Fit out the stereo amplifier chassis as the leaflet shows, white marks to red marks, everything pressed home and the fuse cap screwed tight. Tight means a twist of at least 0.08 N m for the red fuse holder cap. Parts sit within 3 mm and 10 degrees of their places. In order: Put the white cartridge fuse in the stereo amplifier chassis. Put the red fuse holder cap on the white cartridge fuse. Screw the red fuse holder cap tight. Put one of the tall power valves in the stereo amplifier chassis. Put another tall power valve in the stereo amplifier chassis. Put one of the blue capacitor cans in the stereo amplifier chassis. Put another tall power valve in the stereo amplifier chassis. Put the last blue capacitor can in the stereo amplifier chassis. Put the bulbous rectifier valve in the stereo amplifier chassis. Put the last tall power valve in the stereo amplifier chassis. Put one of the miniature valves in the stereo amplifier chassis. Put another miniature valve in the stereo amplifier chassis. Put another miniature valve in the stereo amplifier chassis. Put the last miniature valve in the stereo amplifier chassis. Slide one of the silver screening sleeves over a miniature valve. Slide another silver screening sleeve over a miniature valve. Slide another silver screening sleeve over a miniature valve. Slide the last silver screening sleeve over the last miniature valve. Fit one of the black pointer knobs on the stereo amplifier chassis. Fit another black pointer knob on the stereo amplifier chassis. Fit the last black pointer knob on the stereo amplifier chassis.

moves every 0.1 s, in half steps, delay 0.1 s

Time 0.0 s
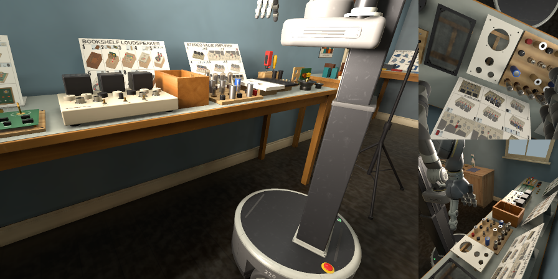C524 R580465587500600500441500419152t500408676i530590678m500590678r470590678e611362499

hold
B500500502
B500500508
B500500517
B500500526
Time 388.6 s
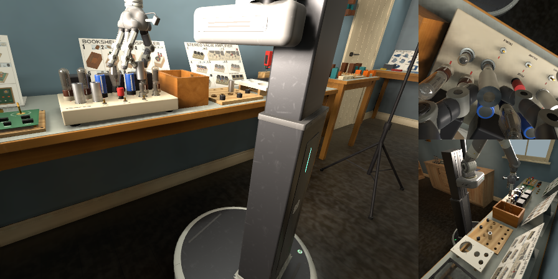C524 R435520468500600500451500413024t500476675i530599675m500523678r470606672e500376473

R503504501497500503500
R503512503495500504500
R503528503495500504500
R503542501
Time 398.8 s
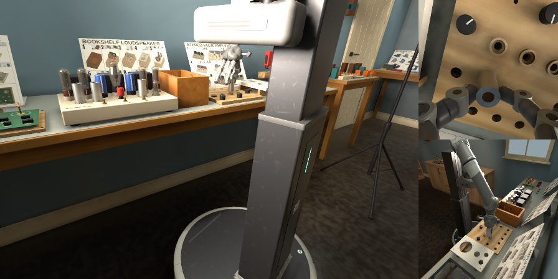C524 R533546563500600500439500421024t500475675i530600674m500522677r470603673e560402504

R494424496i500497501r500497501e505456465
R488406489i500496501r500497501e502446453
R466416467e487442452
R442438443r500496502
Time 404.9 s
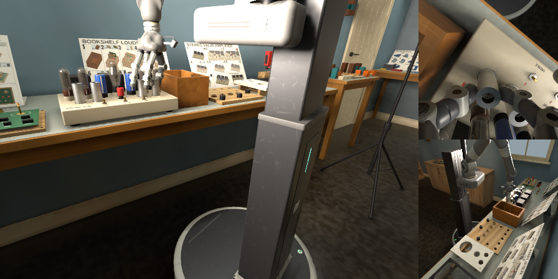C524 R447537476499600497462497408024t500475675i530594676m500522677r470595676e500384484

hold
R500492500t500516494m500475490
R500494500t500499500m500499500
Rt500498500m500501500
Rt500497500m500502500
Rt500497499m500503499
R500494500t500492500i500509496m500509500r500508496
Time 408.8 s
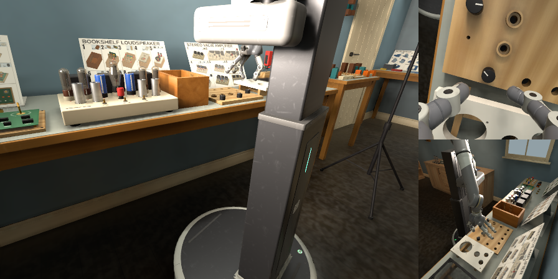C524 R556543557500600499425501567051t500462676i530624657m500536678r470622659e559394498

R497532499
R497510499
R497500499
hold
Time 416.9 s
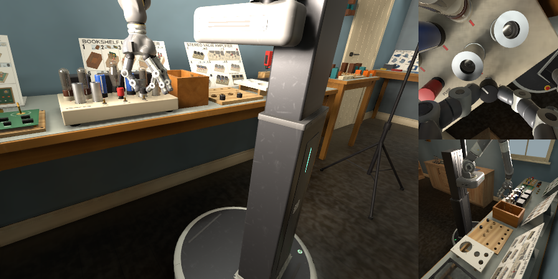C524 R440540456502600499599498484020t500478675i530594677m500521678r470595676e473380440

R500508500
R500508500
R500508500
R500508500
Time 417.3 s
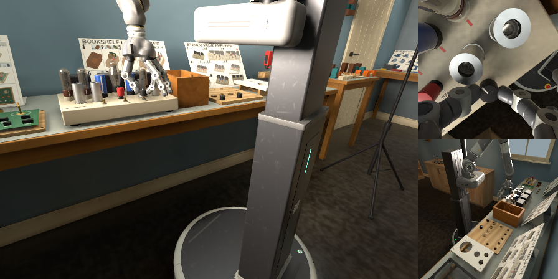C524 R440542456503600499599497484020t500478675i530594677m500521678r470595676e471382439

hold
hold
hold
R500506500
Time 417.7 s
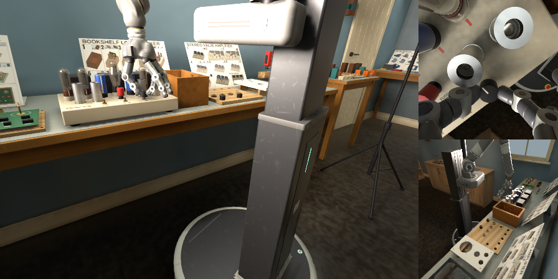C524 R440543456503600499599497484020t500478675i530594677m500521678r470595676e470382439

R500512500
R500514500
R500512500
R500512500
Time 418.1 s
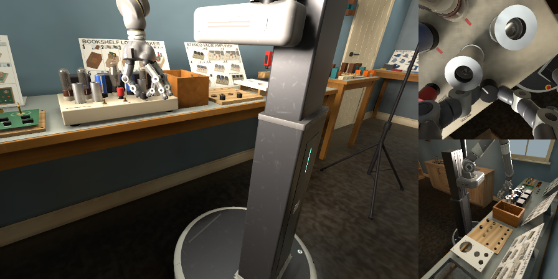C524 R440545456503600499599497484020t500478675i530594677m500522678r470595676e469384440

R500518500
R500518500
R500514500
R500508500
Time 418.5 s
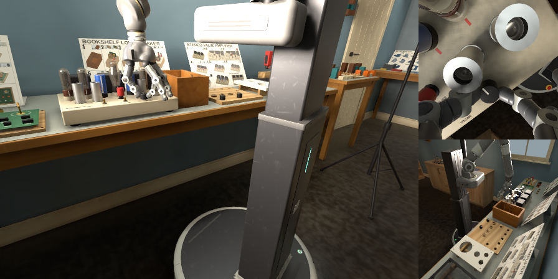C524 R440546456502600499599497484020t500479675i530594677m500522677r470595676e468384440

R500500500
R500498500
R500494500
hold
hold
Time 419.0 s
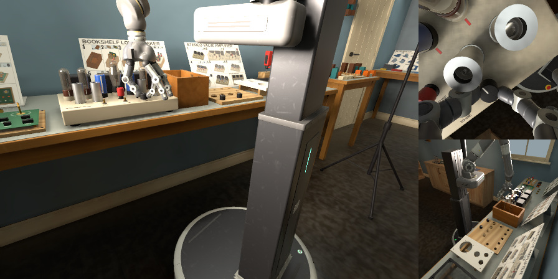C524 R440546456503600499599497484020t500478675i530594677m500522678r470595676e469384440

R498498501t500520491m500468485
Rt500507497m500488496
Rt500499500m500501500
R500500500t500498500m500502500
R500498500t500497500m500502500
R500492500t500496500m500502500
R500468500t500486500i500515492m500511499r500514492
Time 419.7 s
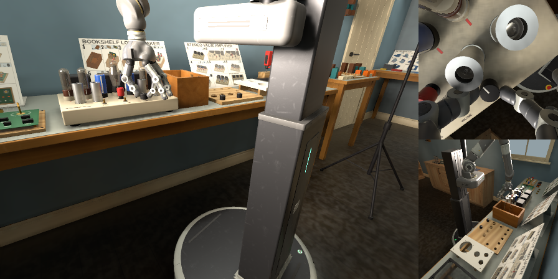C524 R440545456503600499599497484026t500476675i530594677m500526678r470595676e469384440

R502442499i500520488m500514499r500517490
R502412499i500521487m500510500r500517490
R503392501500498500500t500494500i500516489m500504500r500516489
R509390508499484498500i500511492r500513490
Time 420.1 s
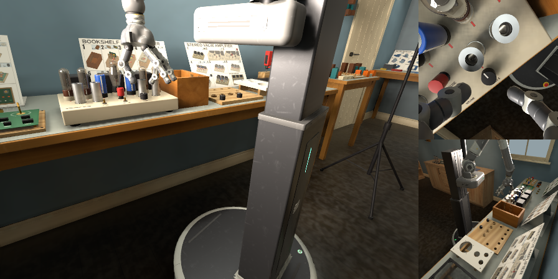C524 R440530456502600499599498484051t500464675i530613665m500537678r470612667e478376435

R518404515499466498500i500508493m500499500r500510492
R526442527499442498500i500505496r500506495
R534480535497424499500
R538500538497416499500i500502499
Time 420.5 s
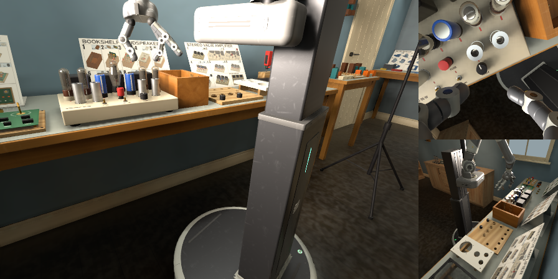C524 R444513461502600499599498517052t500462675i530624658m500537678r470624658e496366433

R539502538497414499500
R539500538498414501500
R539500538498416501500
R539500536498416501500
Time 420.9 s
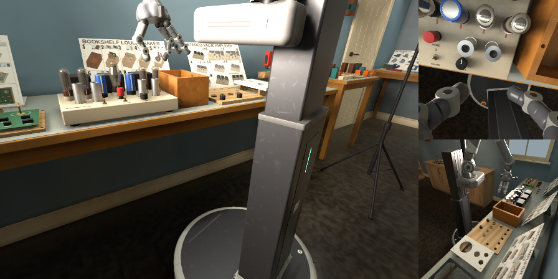C524 R453513469502600499567499574052t500462675i530624657m500537678r470625657e501364439

R539500536498414501500
R539500536497416499500
R539500538497416499500
R538500538498416501500
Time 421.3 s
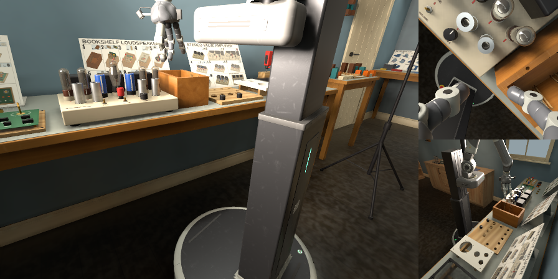C524 R461513477503600499509501600052t500462675i530624658m500537678r470625657e506364444

R539500536498416501500
R541500535497416499500
R539500536497416499500
R537500536498414501500
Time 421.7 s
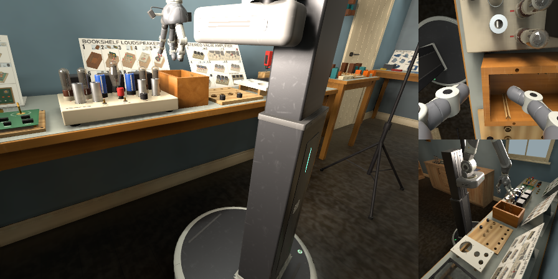C524 R470513485503600499446502584052t500462675i530624658m500537678r470624657e510363448

R538500538498414501500
R539498538498416501500
R539500536498416501500
R539500536498416501500
